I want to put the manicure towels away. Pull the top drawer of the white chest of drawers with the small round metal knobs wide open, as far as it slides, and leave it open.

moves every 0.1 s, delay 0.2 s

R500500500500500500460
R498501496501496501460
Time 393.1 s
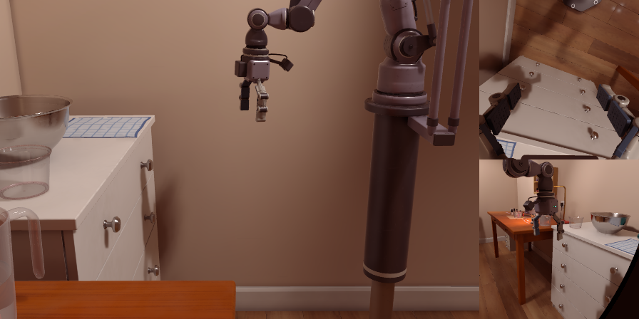C518 R509576566494600503534505406106

R494502489501490503460
R490504482503483506500
R487505475505476508500
R484506470506471509500
R482507468508469509500
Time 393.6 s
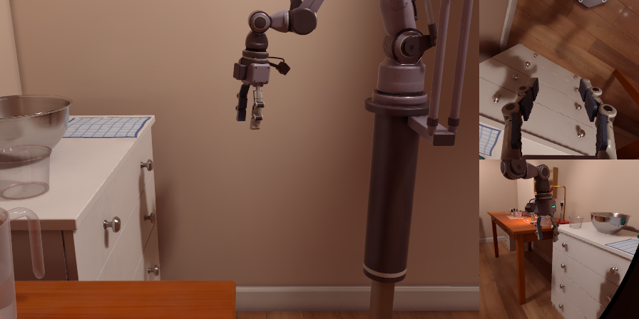C518 R506578560487599505551511415062

R482507467510469509500
R481507466511468509500
R481508466512468509500
R481508467513469508500
R481508467514470507500
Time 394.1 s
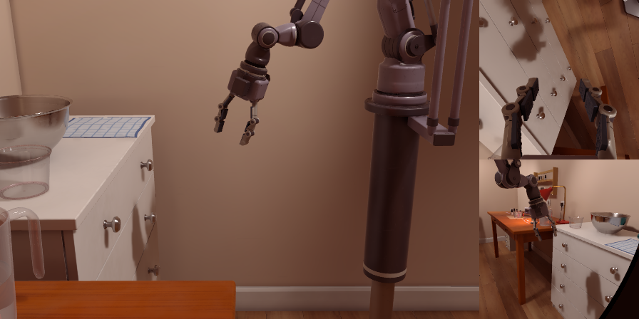C518 R496582542466594508586534461062

R481508467515471507500
R481509467517471507500
R480509468518472506500
R480509468519472505500
R480510468520473505500
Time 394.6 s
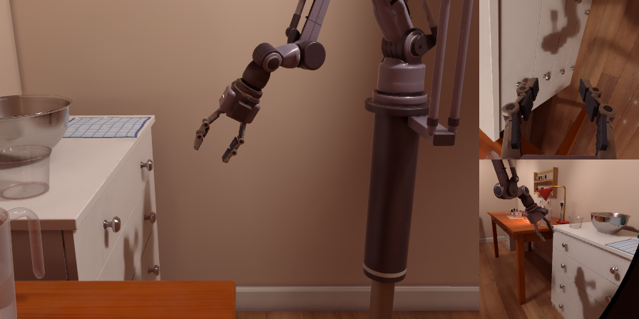C518 R486586524448585511584548525062

R479510469520474504500
R479510470521474503500
R478511470522475503500
R478512471522476503500
R477513472523476502500
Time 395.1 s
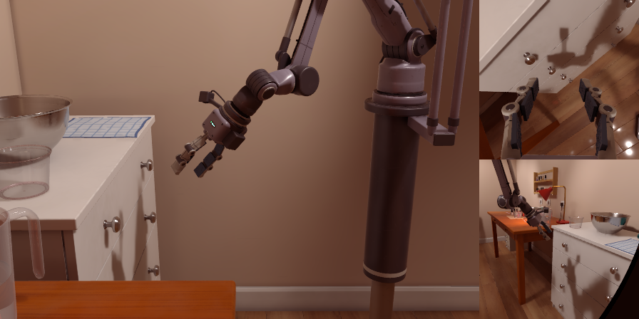C518 R474592506435575513553533578062

R475515474524476501500
R476515478523478501500
R477515484520481500500
R481513491516485499500
R486511497511490499500
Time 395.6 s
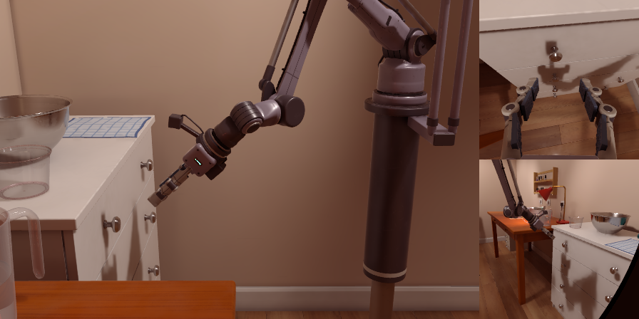C518 R462599492427567514513494599062

R492507499506494500500
hold
hold
R499501501500500500500
R491506504
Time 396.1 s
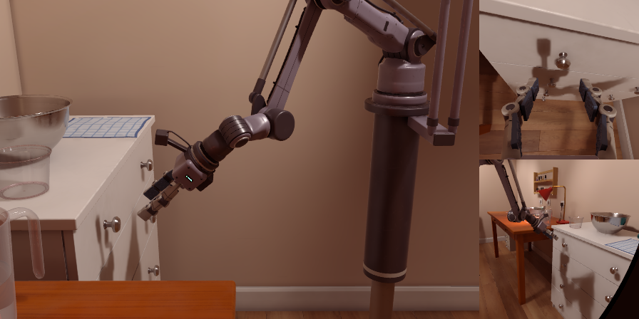C518 R456603490425565513500479598062

R482513507
R474519509
R469523509
R471522508
R477518507
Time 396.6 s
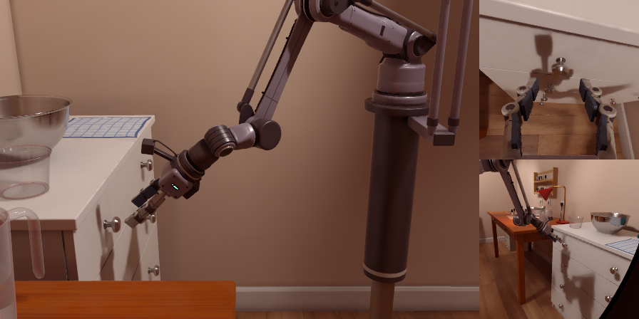C518 R447610493425565514500479598062

R484513505
R490509502
R496504501
hold
R500500500
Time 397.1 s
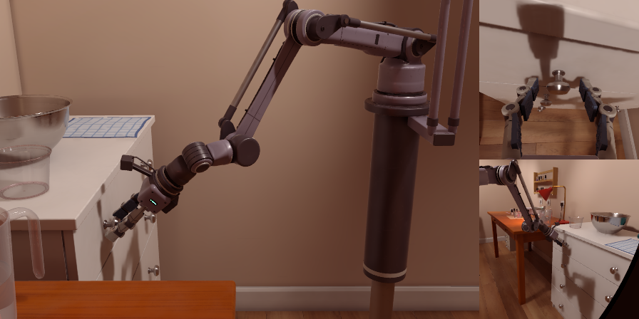C518 R437618495426565514500479598062

hold
R500500500500500499460
R500500500500500499460
R500500500500500500460
R500500500500500500460
R500500502500500500467
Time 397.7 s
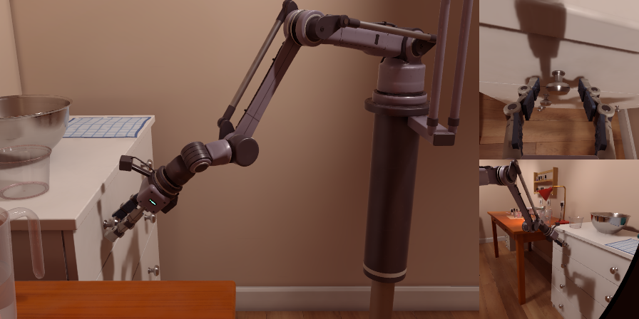C518 R437618495426566513499479598051

hold
R501500501
R507500501
R517500501500501498500
R530500501500501496500
R542500500500502493500
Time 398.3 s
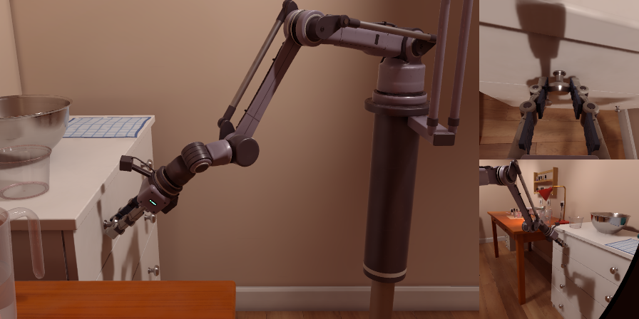C518 R437618495426566513499479598032

R550500500500502490500
R554500500500503489500
R556500500500503488500
R556500499500503486500
R556500499500503485500
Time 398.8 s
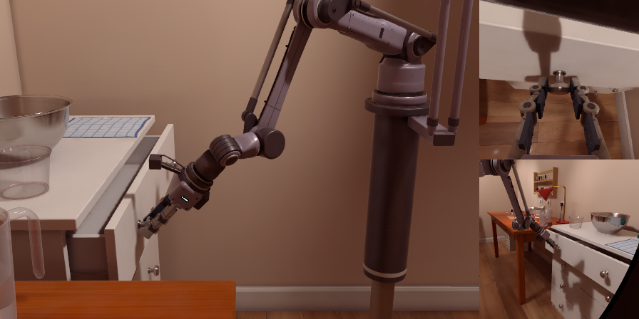C518 R458618495433573515499479598033

R556500499500503485500
R556500499500503485500
R556500499499503484500
R556500498499503483500
R556500498499503483500
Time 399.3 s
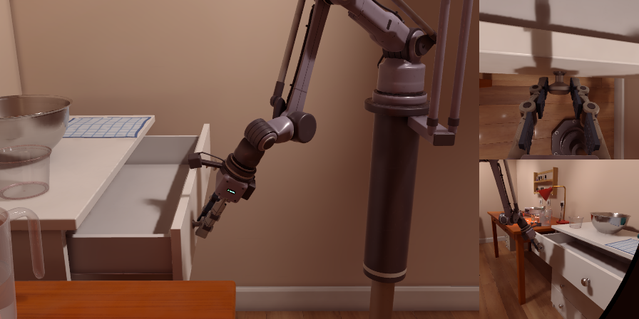C518 R486617496453586519499479598033

R551500498499503485500
R545500498499503486500
R537500498500502488500
R530500498500502489500
R522500498499501492500
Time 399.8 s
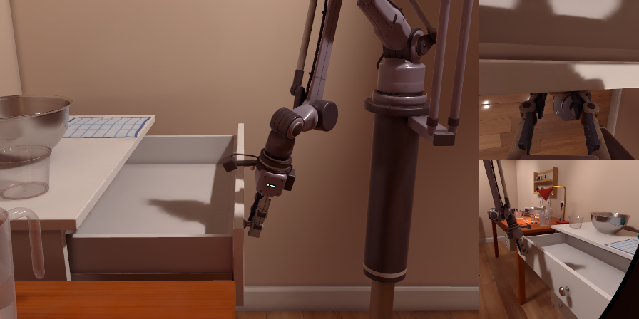C518 R512617496477595520500479598033

R517500498499501494500
R511500498
hold
hold
R504500498
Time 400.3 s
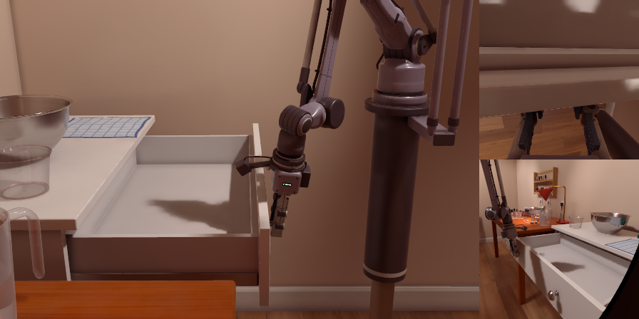C518 R521617496488597521500478598032

R506500498
R508500498
R510500498
R510500498
R500500500500500500500
R500500499500500499500
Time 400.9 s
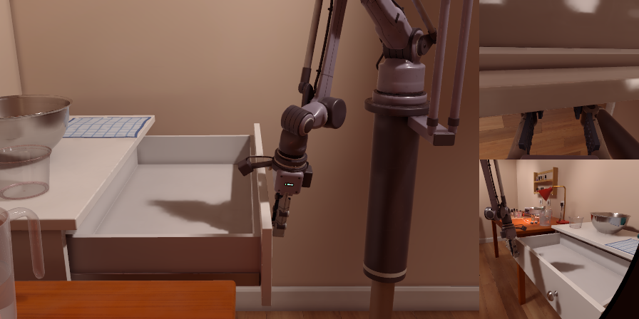C518 R522617496488597521500478598032

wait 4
R500500498499500498540
R500500498499500498540
R500500498499500498540
R501500500500500499528
hold
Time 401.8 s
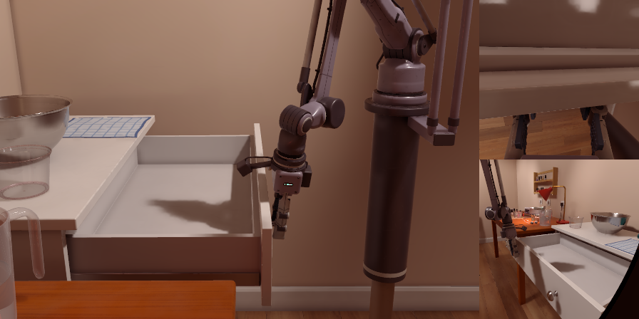C518 R522617496489597521499479598059

R500500500
R500499500
R501492499499500502500
R503482499497499505500
R506471499496499508500
R509464500496499509500
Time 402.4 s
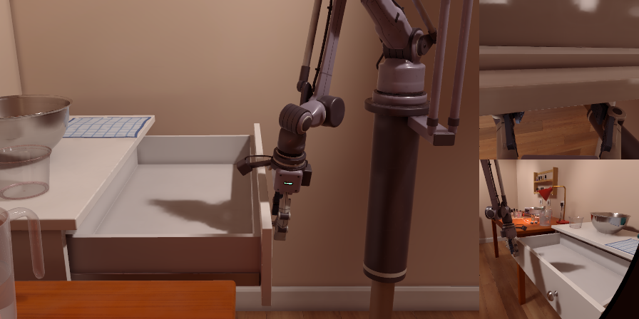C518 R522616496489597520499479598076

R512461502495499510500
R515459505494499512500
R518460508495498512500
R519463510495498511500
R518469510495499510500
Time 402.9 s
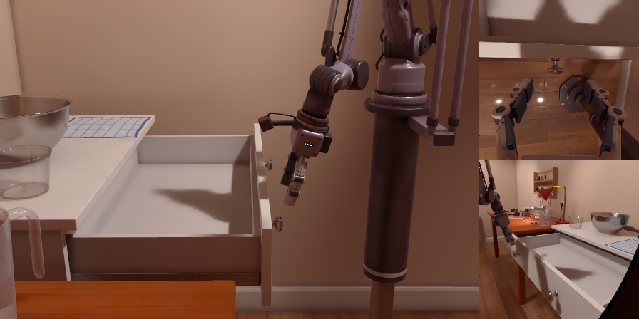C518 R528597497471595511500489599076

R515477509496499508500
R509488506
hold
hold
hold
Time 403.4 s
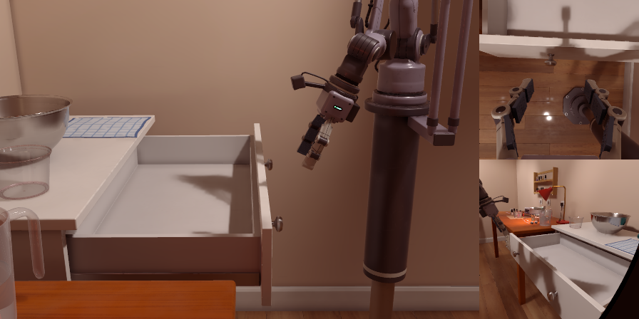C518 R536582502457590503499496600076

hold
hold
hold
hold
hold
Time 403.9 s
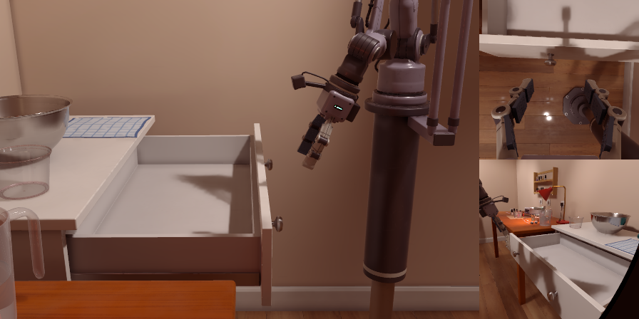C518 R536582502457590503499496600076

hold
hold
hold
hold
hold
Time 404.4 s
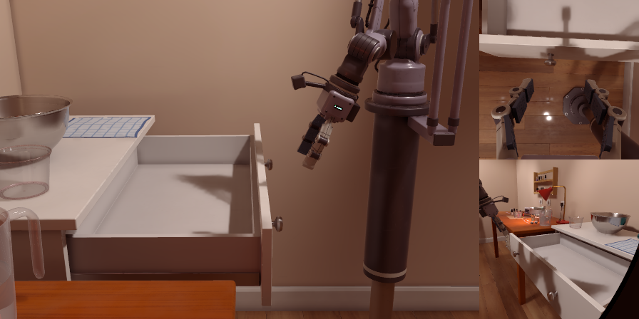C518 R536582502457590503499496600076

done
